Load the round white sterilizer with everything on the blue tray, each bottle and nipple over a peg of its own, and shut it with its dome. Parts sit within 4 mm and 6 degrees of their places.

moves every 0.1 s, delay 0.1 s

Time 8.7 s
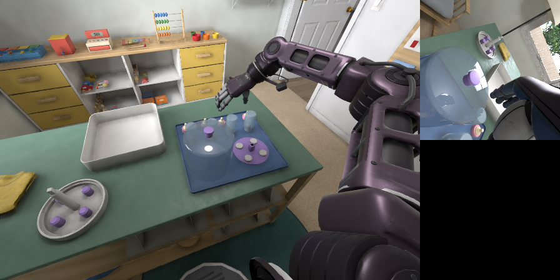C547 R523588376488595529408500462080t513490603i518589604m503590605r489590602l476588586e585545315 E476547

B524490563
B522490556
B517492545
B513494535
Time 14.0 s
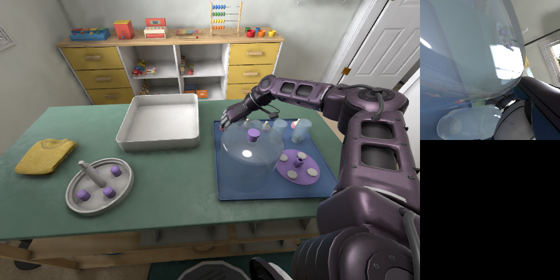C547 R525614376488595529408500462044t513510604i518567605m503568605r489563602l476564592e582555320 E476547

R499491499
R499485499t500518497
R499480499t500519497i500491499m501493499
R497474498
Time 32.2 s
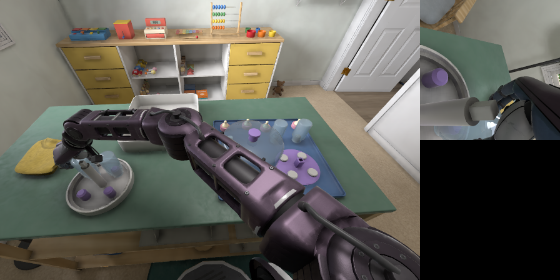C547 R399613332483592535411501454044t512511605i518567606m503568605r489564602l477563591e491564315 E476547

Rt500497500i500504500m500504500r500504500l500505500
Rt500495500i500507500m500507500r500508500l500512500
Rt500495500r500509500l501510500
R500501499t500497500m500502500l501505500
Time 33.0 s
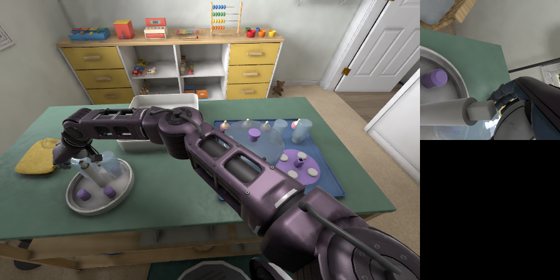C547 R400611332483592535411501454057t512504605i518574606m503574605r489574602l477575592e491563315 E476547

R523475514501501500500
R536480523501503500500
R544485527501504500500
R547489528501504500500e546484522
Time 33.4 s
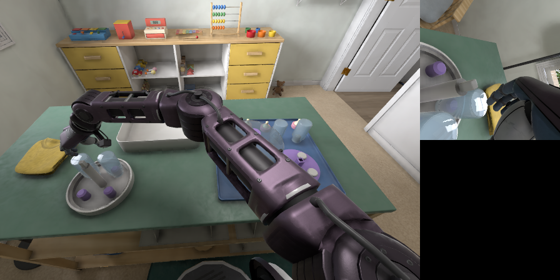C547 R410602339484591537410502457057t512505605i518574606m503574605r489574602l477576592e500557321 E476547

R548492528502504500500e547484518
R548493528502505500500
R548495526501505500500
R549495526501506500500
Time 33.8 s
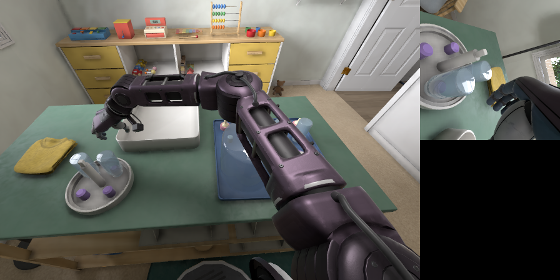C547 R430597351486590541407502463057t512505605i518574606m503574605r489574602l477576592e519552330 E476547

R549497525502506500500e543494506
R549497524502506500500e543494503
R549498523502505500500e543496500
R550499522502505500500e543496497
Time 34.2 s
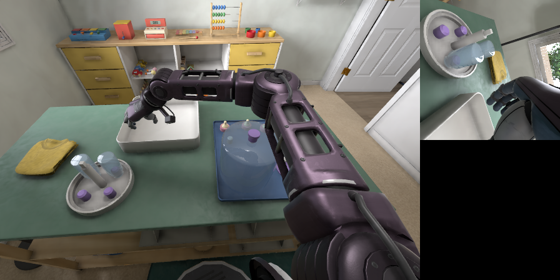C547 R450597362488589544404502471057t512505605i518574606m503574605r489574602l477576592e538552333 E476547

R552499521502506500500
R552499519502507500500
R552499517501507500500
R552500517502506500500
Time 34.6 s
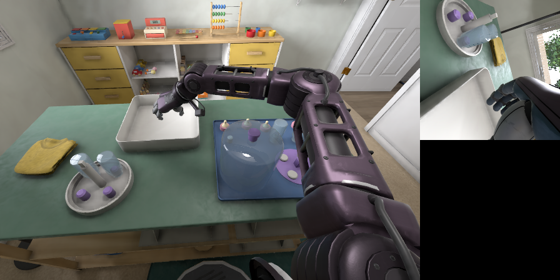C547 R472595371492588547402502479057t512505605i518574606m503574605r489574602l477576592e556551331 E476547

R552501515502506500500
R553501514502506500500e538500484
R554501512502506500500e537499482
R554501510502506500500e534498481
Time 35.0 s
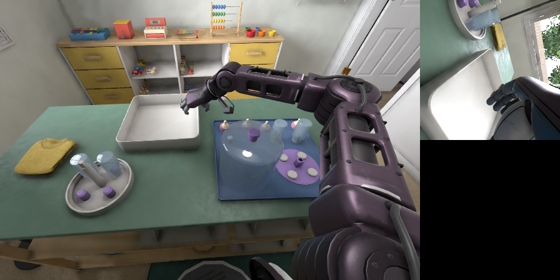C547 R494596378495586550401502487057t512505605i518574606m503574605r489574602l477576592e572553325 E476547

R555502508502507500500
R555502507502506500500
R555503505502506500500
R555504503502506500500
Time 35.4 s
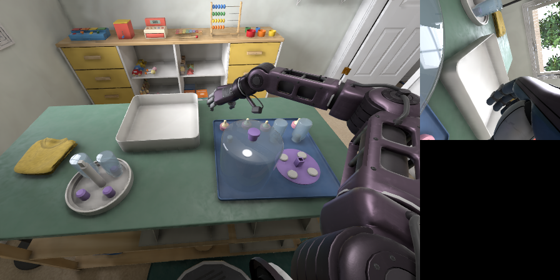C547 R517595382499585553400501496057t512505605i518574606m503574605r489574602l477576592e586554317 E476547

R555504502502506500500
R555504500501505500500
R555505498501505500500
R555506495502505500500
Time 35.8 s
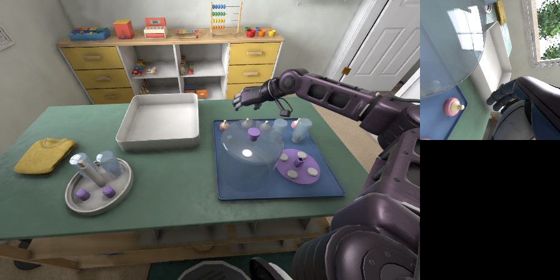C547 R540597383503584555400501504057t512505605i518574606m503574605r489574602l477576592e597556307 E476547

R555508493502505500500
R553510491501504500500
R550511490501504500500
R542514491
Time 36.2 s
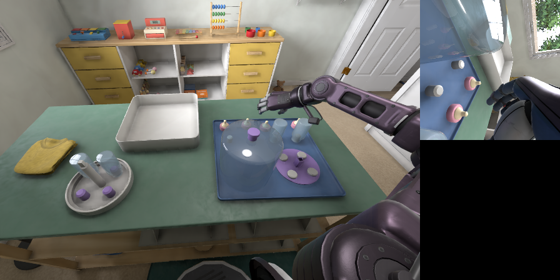C547 R563600381506582556401500510057t512505605i518574606m503574605r489574602l477576592e605557296 E476547

R529516492501502500500
R515513495
R505507498500501499500
hold
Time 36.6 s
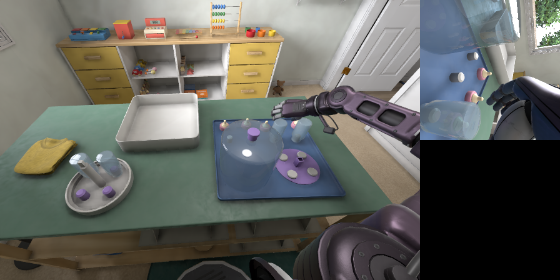C547 R574605378507582557401499513057t512505605i518574606m503574605r489574602l477576592e609557289 E476547

hold
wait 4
R498501500
hold
hold
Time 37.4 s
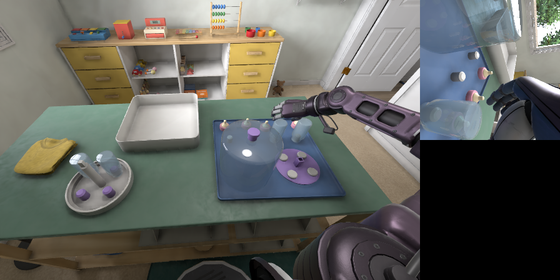C547 R574605379508582557401500513057t512505605i518574606m503574605r489574602l477576592e609557290 E476547

hold
R499510499
R499518499
R499521500
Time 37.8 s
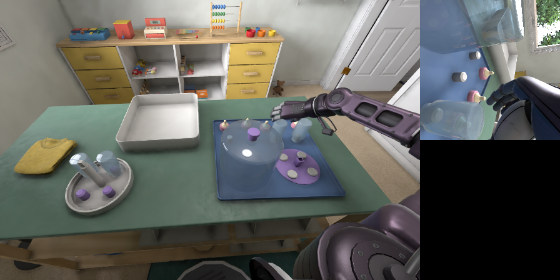C547 R574608378508582557401500513057t512505605i518574606m503574605r489574602l477576592e609557290 E476547

R499518500
R499511500
hold
R499501499
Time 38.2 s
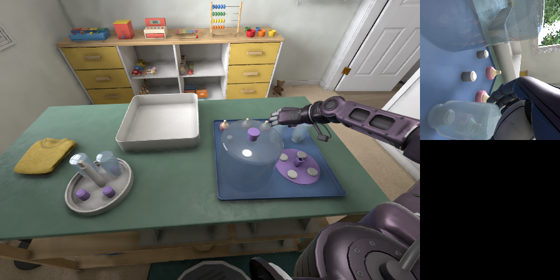C547 R573613379508582557401500513057t512505605i518574606m503574605r489574602l477576592e608558291 E476547

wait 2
Rt500511500i500490500m500488500r500488500l500489500
hold
Rt500509500i500490500m500495500r500495500
Rt500503499i500501499m500500499r500499500l499500500
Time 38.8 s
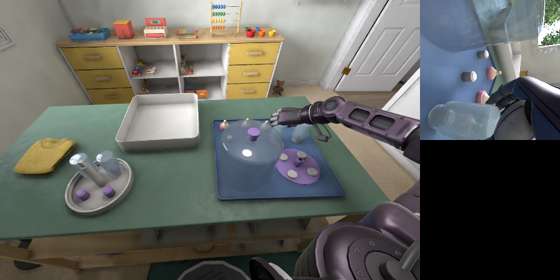C547 R573613378508582557401500513046t512509605i518569606m503567606r489565602l477566592e608558291 E476547

Rt501511499i499499500m500498499l500501500
Rt501517497i499494499m500496498
Rt501517498i500492500m500494499
R499499500t500518497i500489498m501491498r500497499l500498500
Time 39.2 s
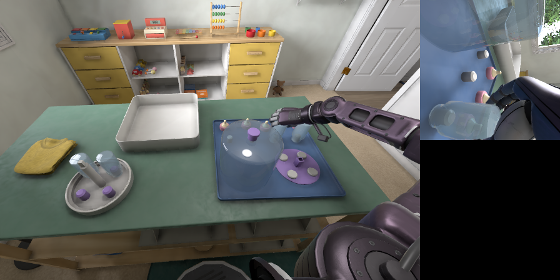C547 R573613378508582557401500513045t513511604i517570606m503569605r489565602l477566592e608558291 E476547

R499495500i500489499
R499490499l500498500
R499484499m500492499
R500479499
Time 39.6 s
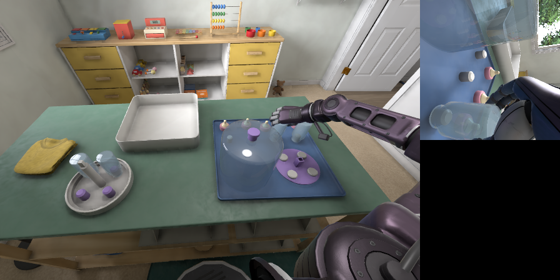C547 R573611378508582557401500513044t513511604i518568605m503568605r489564602l477564592e608558291 E476547

R494475502500499500500
R483471506500498500500
R470472509500496500500
R458476512500495500500
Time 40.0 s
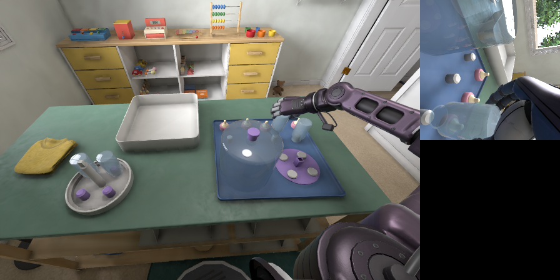C547 R570601380507582557401500512044t513511604i518568605m503567606r489564602l477563592e608557291 E476547

R450481512500494500500e484495526
R445486510500494500500
R444490505500493500500
R444494500500493500500
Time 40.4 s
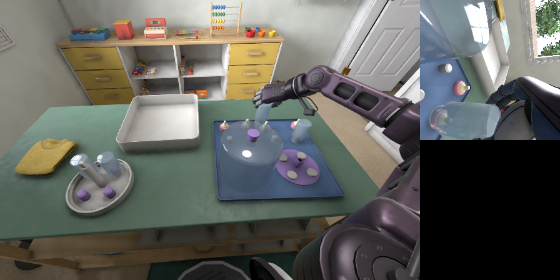C547 R551593384502582557400500504044t513511604i518568605m503567606r489564602l477563592e602557301 E476547

R444495494500492500500
R444497486501492501500
R447500478501492501500t499518497r501498500
R452503471500491500500
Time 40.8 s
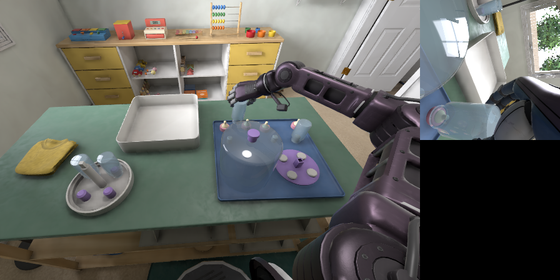C547 R528591382496582557400500493044t513511604i518568605m503567606r489564602l477563592e595557309 E476547

R456504464500491500500
R461504459500491500500
R464504455500491500500
R466504454499491500500
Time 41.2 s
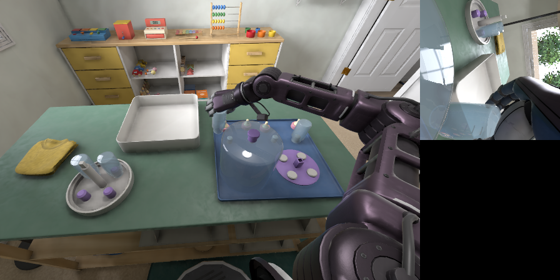C547 R510592368489582557402500481044t512511604i518568605m503567606r490565602l477563592e592558312 E476547

R468504453499490500500
R468504452500490500500
R467503454500491500500
R465503455500491500500
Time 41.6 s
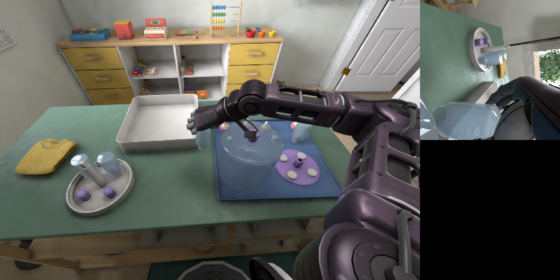C547 R497593349482582555405500468044t512511604i518568605m503567606r490565602l477563592e589559315 E476547

R462502456499490500500
R461501459499491500500
R457500463500491500500
R454500467500491501500
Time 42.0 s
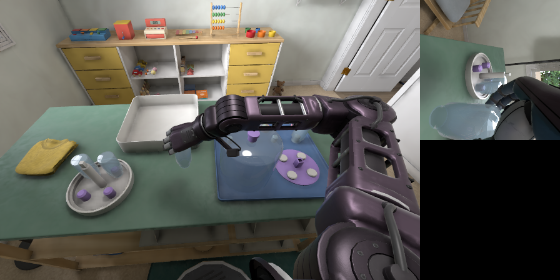C547 R482594331475582551410500456044t512511604i518568605m503567606r490565602l477563592e578560322 E476547

R450500470500491501500
R449500475500492500500
R447500481500492500500
R446501486500493500500
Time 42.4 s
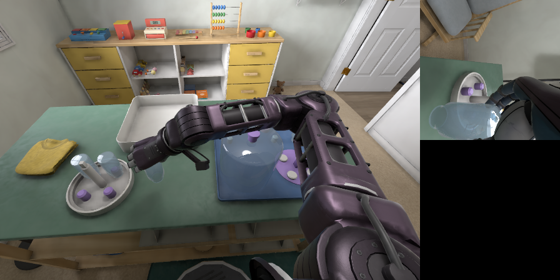C547 R462593318469582548416500445044t512511604i518568605m503567606r490565602l477563592e557563331 E476547

R445503490500493501500
R444505494500493501500
R445508498500494501500
R449513501501495500500
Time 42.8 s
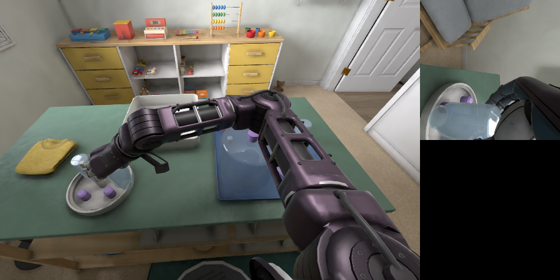C547 R439594314464582544422500437044t512511604i518568605m503567606r490565602l477563592e534564332 E476547

R460518502501496500500e464468495
R475521502e479470497
R490516504500499501500
R497510501
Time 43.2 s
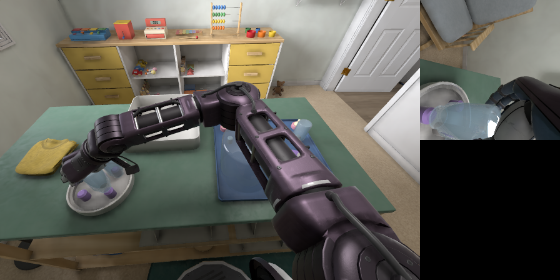C547 R423601314462582543426501433044t512511604i518568605m503567606r490565602l477563592e519557330 E476547

R500502501500500501500
hold
hold
hold
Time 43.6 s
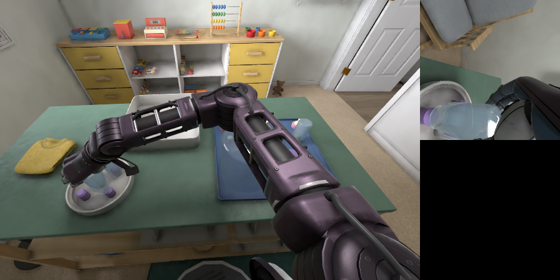C547 R422602314461582542426500432044t512511604i518568605m503567606r490565602l477563592e518558330 E476547

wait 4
R503506498
R505511498
R505517498
R502520499
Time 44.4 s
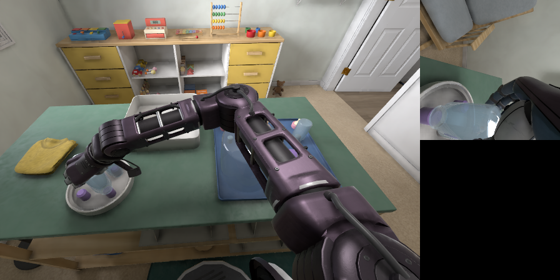C547 R423604314461582542426500433044t512511604i518568605m503567606r490565602l477563592e519560330 E476547

R500520499
R499517498
R499510498
R500504499
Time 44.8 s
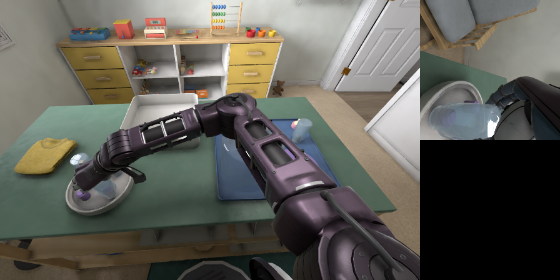C547 R423612314461582542426500433044t512511604i518568605m503567606r490565602l477563592e519565329 E476547

R500501499
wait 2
Rt500509499i500495499m501496499r500499500
Rt501500500i500500501m500499500r500499500
Rt500498500i500502500m500502500r500502500l500502500
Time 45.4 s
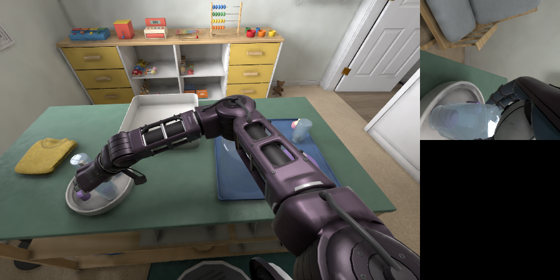C547 R423613314461582542426500433044t512511604i518568605m503568606r490565602l477563592e519565329 E476547

Rt500497500i500504500m500504500r500505500l500505500
Rt500494500i500506500m500507500r500508500l500511500
Rt500495500i500505500r500508500l500510500
Rt500497500i500502500m500502500
